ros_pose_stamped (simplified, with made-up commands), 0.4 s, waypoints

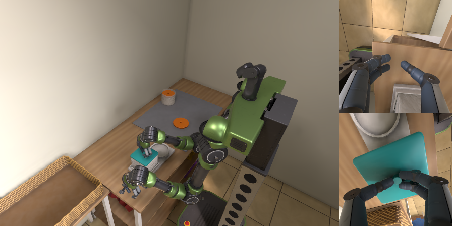R 489 230 941, 0 1 -100, -97 26 1, 9, tips 0 -12 128, 12 15 130, -12 13 130. L 396 452 883, 0 0 -100, 100 2 0, 21, tips 0 20 145, 12 -18 146, -12 -18 146. Base. Camera -120 918 2009, 42 -66 -63, -82 -57 5
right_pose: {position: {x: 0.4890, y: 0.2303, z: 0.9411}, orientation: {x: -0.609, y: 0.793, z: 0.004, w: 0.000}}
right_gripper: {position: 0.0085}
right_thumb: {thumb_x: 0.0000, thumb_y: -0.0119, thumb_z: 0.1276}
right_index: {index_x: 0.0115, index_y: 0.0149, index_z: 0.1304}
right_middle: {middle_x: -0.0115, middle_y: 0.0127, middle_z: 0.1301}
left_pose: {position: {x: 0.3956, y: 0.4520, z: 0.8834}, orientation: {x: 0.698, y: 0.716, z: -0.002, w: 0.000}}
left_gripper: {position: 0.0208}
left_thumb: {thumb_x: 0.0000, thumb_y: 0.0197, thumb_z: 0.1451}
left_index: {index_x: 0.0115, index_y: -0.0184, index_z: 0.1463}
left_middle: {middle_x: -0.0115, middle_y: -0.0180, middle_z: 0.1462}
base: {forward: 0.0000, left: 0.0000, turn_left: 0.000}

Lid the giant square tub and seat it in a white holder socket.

right_pose: {position: {x: 0.4901, y: 0.2315, z: 0.9698}, orientation: {x: -0.609, y: 0.793, z: -0.001, w: 0.001}}
right_gripper: {position: 0.0000}
right_thumb: {thumb_x: 0.0000, thumb_y: -0.0069, thumb_z: 0.1251}
right_index: {index_x: 0.0115, index_y: 0.0098, index_z: 0.1279}
right_middle: {middle_x: -0.0115, middle_y: 0.0076, middle_z: 0.1276}
left_pose: {position: {x: 0.3949, y: 0.4517, z: 0.8838}, orientation: {x: 0.698, y: 0.716, z: -0.001, w: 0.000}}
left_gripper: {position: 0.0202}
left_thumb: {thumb_x: 0.0000, thumb_y: 0.0198, thumb_z: 0.1451}
left_index: {index_x: 0.0115, index_y: -0.0185, index_z: 0.1463}
left_middle: {middle_x: -0.0115, middle_y: -0.0188, middle_z: 0.1462}
base: {forward: -0.0001, left: -0.0004, turn_left: 0.000}
